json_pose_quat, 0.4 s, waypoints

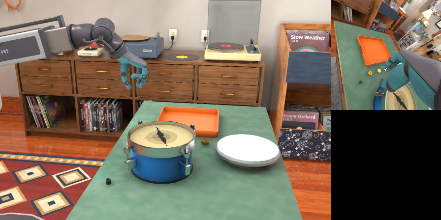R 645 -146 236, 0 0 -100, 96 27 -1, 26, tips 15 27 122, 24 68 123, 6 68 122, -8 32 78, -18 32 70. Base. Camera 443 -1351 592, 24 91 -35, 97 -25 0
{"arm": {"position": [0.645, -0.146, 0.236], "rotation": [0.001, -0.605, -0.797, 0.003], "gripper": 0.026, "thumb": [0.015, 0.027, 0.122], "index": [0.024, 0.068, 0.123], "middle": [0.006, 0.068, 0.122], "ring": [-0.008, 0.032, 0.078], "little": [-0.018, 0.032, 0.070]}, "base": [0.000, 0.000, 0.000]}

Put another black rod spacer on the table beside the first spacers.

{"arm": {"position": [0.647, -0.193, 0.238], "rotation": [0.000, -0.569, -0.822, 0.001], "index": [0.023, 0.068, 0.123], "little": [-0.018, 0.032, 0.071]}}
